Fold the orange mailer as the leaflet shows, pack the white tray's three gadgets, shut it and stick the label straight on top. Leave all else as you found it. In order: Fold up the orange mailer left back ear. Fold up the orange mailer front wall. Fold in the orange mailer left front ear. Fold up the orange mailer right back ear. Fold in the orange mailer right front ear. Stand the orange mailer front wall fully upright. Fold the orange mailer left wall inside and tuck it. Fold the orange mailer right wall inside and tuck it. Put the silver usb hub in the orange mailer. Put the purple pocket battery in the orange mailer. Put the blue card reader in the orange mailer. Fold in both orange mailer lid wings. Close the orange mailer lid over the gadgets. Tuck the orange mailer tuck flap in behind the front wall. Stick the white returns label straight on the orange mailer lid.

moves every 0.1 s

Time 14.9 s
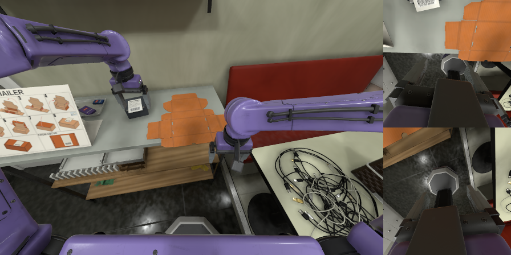C549 R529603298500600500600500500094e600520264 L441586350500600500600500499094e428510270

hold
R500498500 L500498500
R500492500e500492500 L500492500e500492500
R500483500e500483500 L500483500e500483500
R500474500e500475499 L500474500e500475500
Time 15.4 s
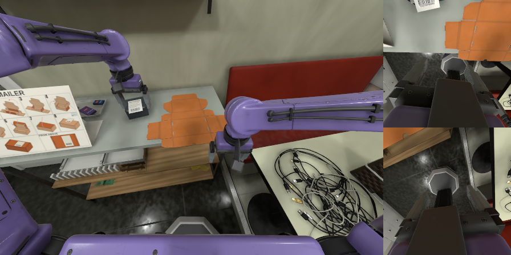C549 R529602298500600500600500500094e601520263 L441586350500600500600500499094e428510270

R500468499e500472497 L500467499e500472499
R500469499e500472498 L500469499e500473499
R500471500e500473499 L500471500e500473499
R500473500e500474500 L500474500e500474500
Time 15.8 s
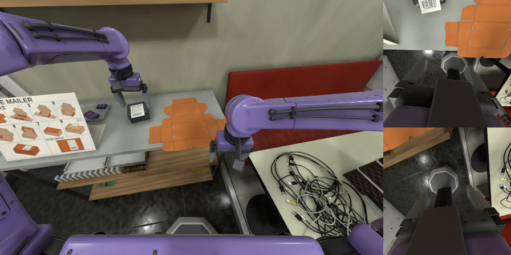C549 R529601298500600500600500500094e601520263 L441584350500600500600500499094e428510270

R500475500e500474501 L500475501e500474500
R500474500e500474500 L500474500e500474500
R500476500e500474501 L500476500e500474501
R500482500e499477503 L500482499e500476501
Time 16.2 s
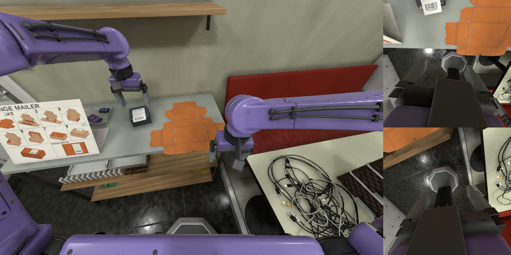C549 R529601298500600500600500500094e601520263 L441585350500600500600500499094e428510270

hold
R500497500 L500497500
hold
hold
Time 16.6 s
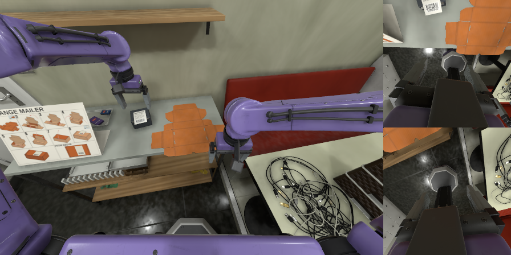C549 R529603298500600500600500500094e600520264 L441586350500600500600500499094e428510270

hold
hold
hold
L502504499499501500500
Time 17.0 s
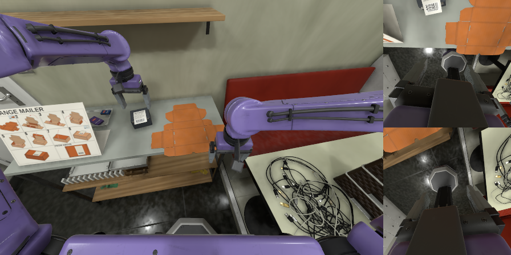C549 R529603298500600500600500500094e600520264 L441586350500600500600500499094e428510270

L506512498497502501500e497505508
L512524495494504502500e494511515
L519536492491507503500e491517522
L525546489489509503500e489525528
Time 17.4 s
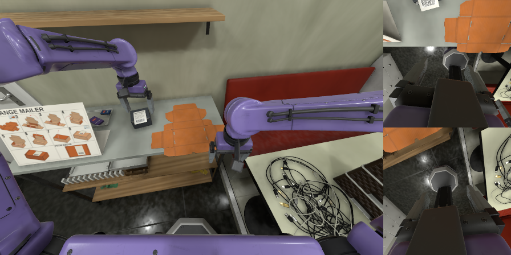C549 R529603298500600500600500500094e600520264 L444593349498600494600502495094e427513274

R500500500 L530552486488511503500e486532533
L533556484489511503500e484539535
L535556483491511502500e481546536
L536554485494510500500e479553535
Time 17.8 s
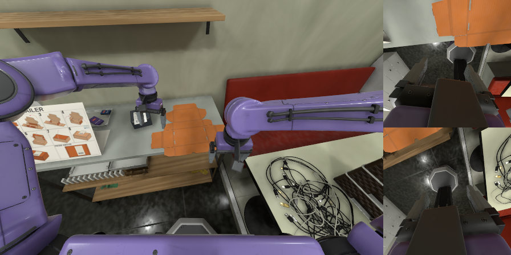C549 R529603298500600500600500500094e600520264 L455612344492598481598504482094e422526286

L534549488497509499500e477558531
L531544493500506497500e476562526
L525539499503501496500e475565520
L517533506506496496500e474565513
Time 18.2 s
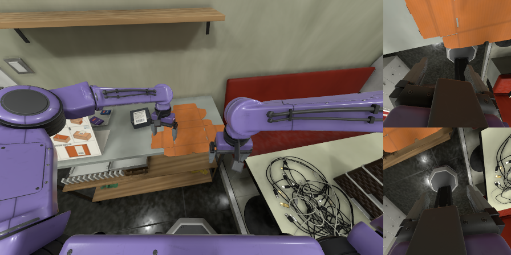C549 R529603298500600500600500500094e600520264 L465626341492597479596503474094e414546296

L508528512508492496500e474563506
L499523516510489496500e476559501
L491520519510486497500e476553495
Re499500500 L485517520510485498500e479547492
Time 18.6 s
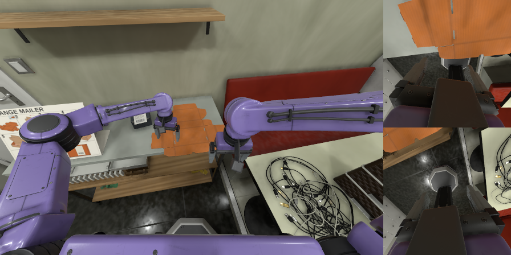C549 R529603298500600500600500500094e600520264 L467636345498599489599500485094e406567297

L480515519509484499500e481539490
L479512516508486500500e485533490
L481509512506488500500e488525491
L486506508504492500500e492514494
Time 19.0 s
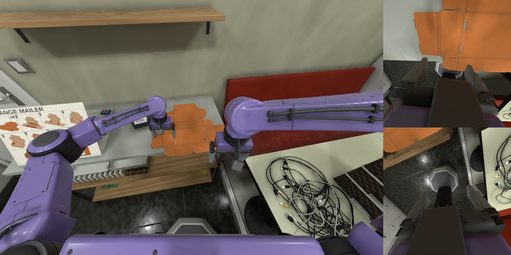C549 R529603298500600500600500500094e600520264 L461641351500600498600500502094e401579294

Le496507497
L497501502
hold
hold
hold
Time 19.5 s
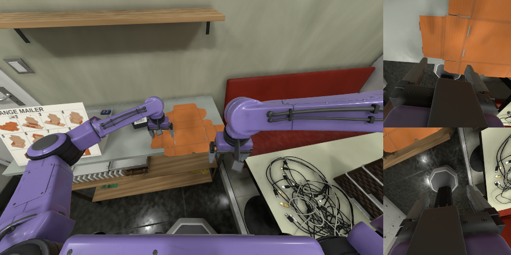C549 R529603298500600500600500500094e600520264 L459642352500600500600500506094e400580293

hold
R499500501
R498501504500498499500e499503507
R496503507501496499500e499507512
R494505512501495499500e498512518
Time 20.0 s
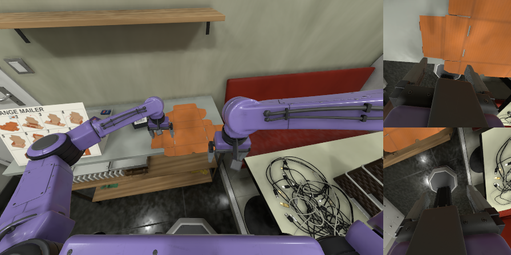C549 R528604299501600501600499502094e600521266 L459642353500600500600500506094e400580293

R491506516501494499500e497516523
R489508520502492499500e496521528
R486510524502491499500e495526532
R484512527502491500500e494532534
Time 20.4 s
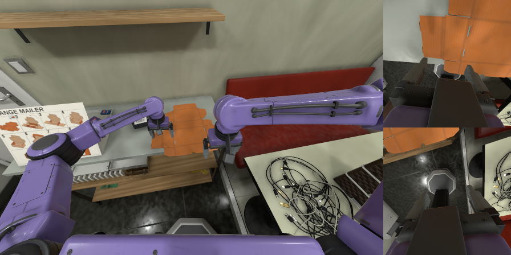C549 R524606306502600502599498511094e599528274 L459642352500600500600500506094e400580293

R482514530502491500500e493538536
R481517532503492501500e493544535
R481520534503494502500e494549533
R483522535503496503500e494555530
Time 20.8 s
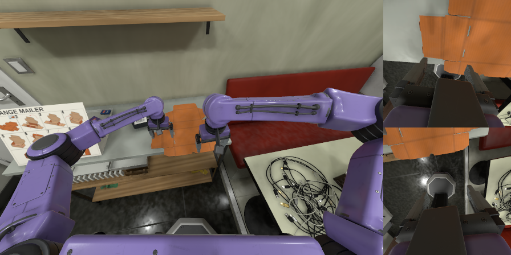C549 R518612317501600505598498520094e596541287 L459641352500600500600500506094e400580293

R485525535502498503500e494559526
R489529535502500503500e494562521
R493533533501502503500e495564515
R498535531500504502500e495561510
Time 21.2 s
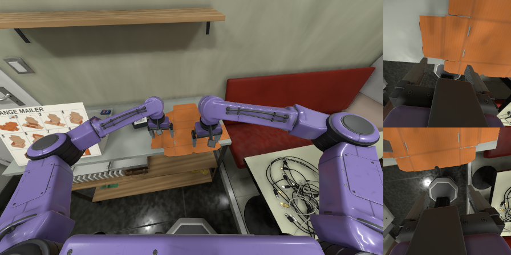C549 R514622329498600506598501520094e594562295 L459642352500600500600500506094e400580293

R503538527499505501500e494558505
R507539524499506500500e495556500
R511539519498507500500e496553496
R513538515498507499500e496546494
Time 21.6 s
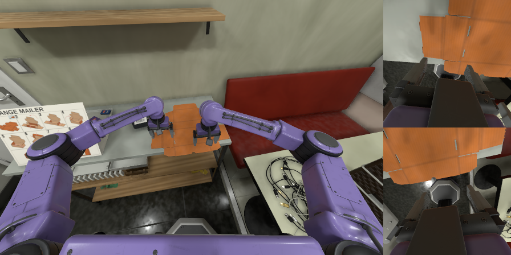C549 R516635337498600503599502513094e591581296 L459642352500600500600500506094e400580293

R513535510497507499500e497538493
R512529507498506498500e498529493
R510522504498505498500e498523494
R507515502e499515495
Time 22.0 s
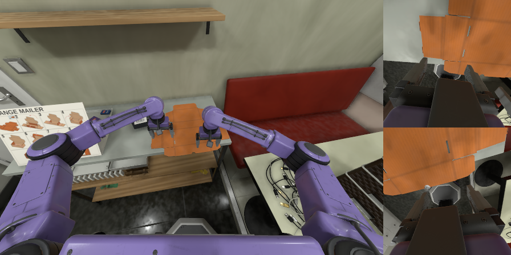C549 R520645339500600500600500506094e590592293 L459641352500600500600500506094e400580293

hold
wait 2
R500500500
hold
hold
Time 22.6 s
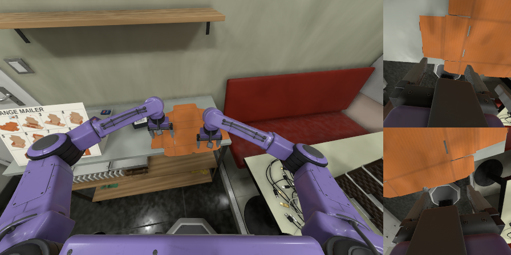C549 R521646340500600500600500506094e590594293 L459642352500600500600500506094e400581293

R500500500500500500476 L500500500500500500460
L500500500500500500460
L500500500500500500460
L500500500500500500460
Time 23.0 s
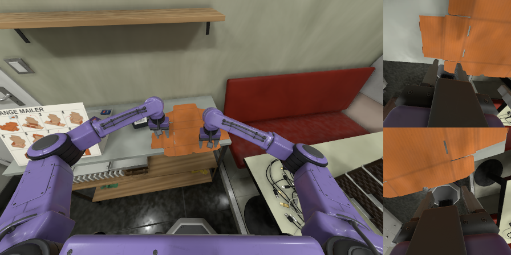C549 R521646340500600500600500506070e590594293 L459642353500600500600500506042e400581293

hold
hold
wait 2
B503500501
B512500505
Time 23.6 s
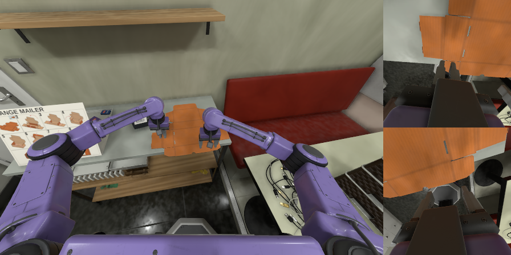C549 R521646340500600500600500506070e590595293 L459642353500600500600500506014e400581293

B527500511
L500502503 B542501516
B552501520
B555501520
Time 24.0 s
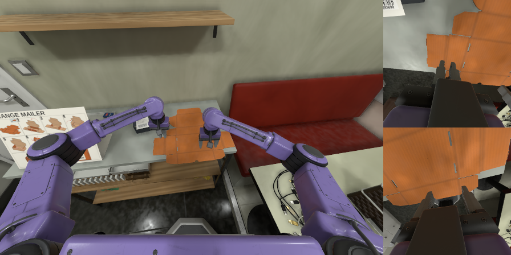C549 R521646340500600501600500506070e589595298 L459641353500600500600500506014e399581297

B552501519
B543501517
B530500512
B514500504
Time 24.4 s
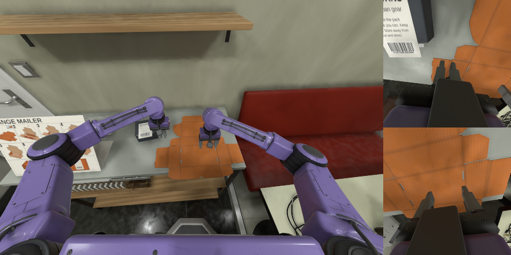C549 R521647339500600500600500506070e590594291 L459642352500600499600500506014e400580292

hold
hold
hold
hold
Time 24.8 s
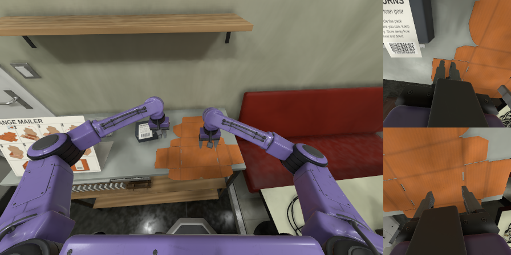C549 R521646340500600500600500506070e590595294 L459641353500600500600500506014e400581294

hold
hold
hold
hold
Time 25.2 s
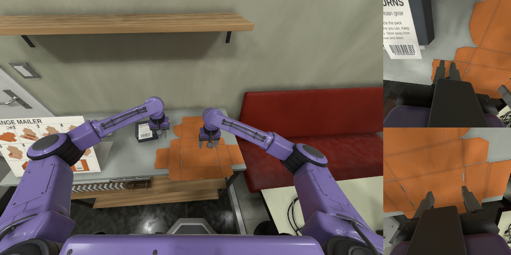C549 R521646340500600500600500506070e590594293 L459642352500600500600500506014e400580293

R500517501 L500508500
R499534504e494517496 L499517502
R499542504e493521494 L499524502
R499537502e494519494 L499525502
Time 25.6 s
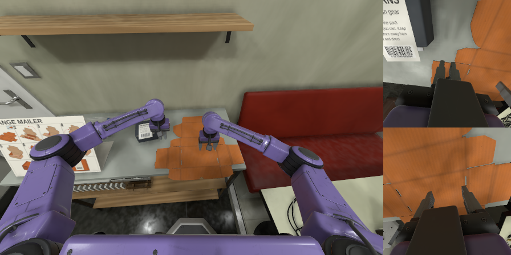C549 R521655341500600500600500506070e589599292 L459646353500600500600500506014e400582293

R500528500 L500525501
R500522499 L500523501
R500513500 L500516500
L500509501501500500500
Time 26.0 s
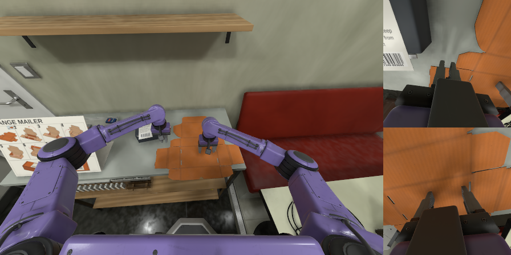C549 R520662341500600500600500506069e587602291 L459654354500600500600500506014e402586294

hold
hold
hold
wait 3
L500501503
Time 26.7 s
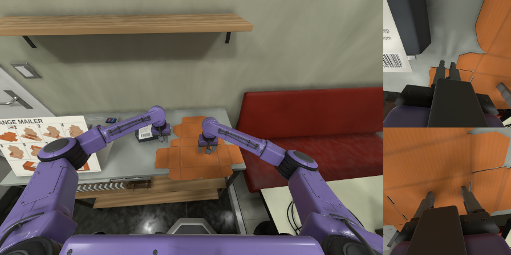C549 R520662342500600500600500506069e588602292 L459655354500600501600500506014e402586294

hold
L500501503
hold
hold
L501510502
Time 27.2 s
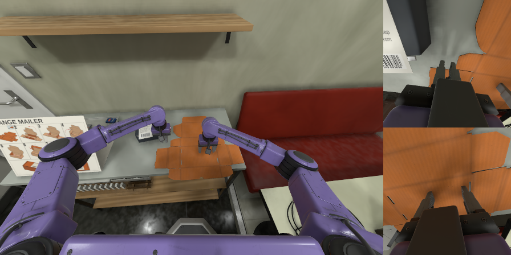C549 R521662342500600500600500506069e588602292 L458655354500600501600500506014e402586294

L503518503499499501500e507510501
L504523503
L505522502499500500500
L505515502
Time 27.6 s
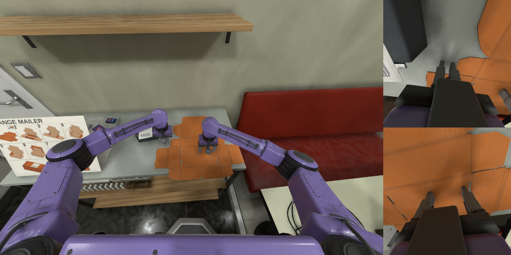C549 R520661341500600500600500506069e588602292 L460661355499600500600501506014e404589294

L507508502
L508502502
L509501502
L505498502
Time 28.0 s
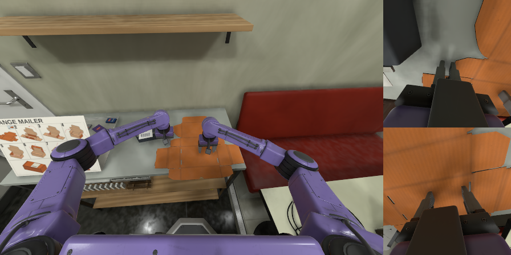C549 R521661342500600500600500506069e588602292 L462662355500600500600500506013e406590295

L504494502500500499500
L505490502500500493500
L506488502501500486500e483503490
L509486502501500480500e478506486
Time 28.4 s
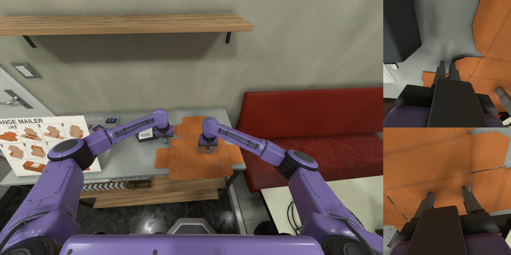C549 R521662342500600500600500506069e588602292 L463660355505600500600495506013e404589294

L512485502501500477500e478508484
L516484502501500477500e482508486
L520485503501500478500
L524488503501500485500
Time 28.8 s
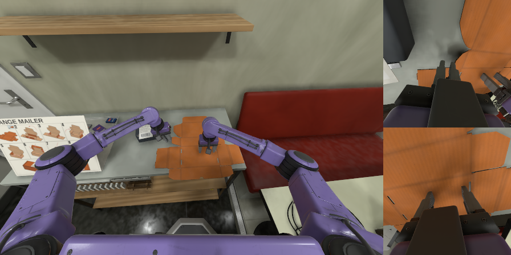C549 R521661342500600500600500506069e588602292 L466654355530595502595470506013e398591290

L527492503500500493500
L528496503499500504500
L530501503499500512500
L532505504499500519500e544491525
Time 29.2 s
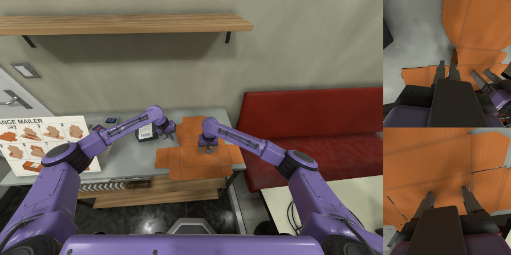C549 R521661342500600500600500506069e588602292 L475652355531595501595469506014e403590293

L532508504499500521500e550491524
L529512503499500520500e552494521
L524515503499500518500e549498515
L518518503500500513500
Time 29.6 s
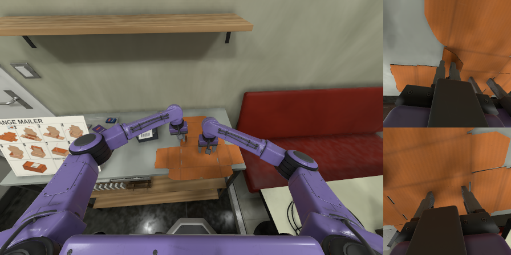C549 R520662342500600500600500506069e587602292 L485655356508600500600492506014e420588301

L514520502500500509500
L508516502500500505500
L504509501
L500493502
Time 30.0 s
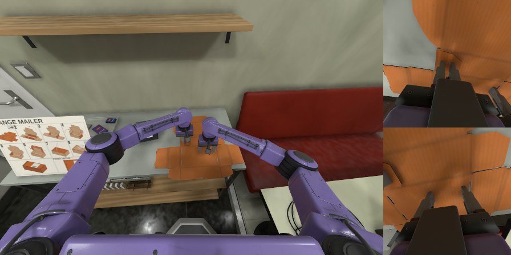C549 R520662342500600500600500506069e587602292 L489660356499600500600501506014e428589302

L499480500
L498463492501500499500e481481501
L498455481502500499500e473479499
L501464461506500498500e462484494
